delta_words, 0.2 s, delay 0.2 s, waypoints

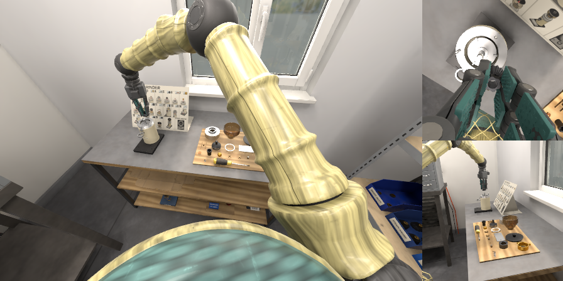R -366 424 665, 0 100 0, 98 0 22, 17. Camera 665, 0 70 71, 100 0 0

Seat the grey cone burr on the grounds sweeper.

R left 26 down 18 away 8 tipaway 1 ccw 1 close 4
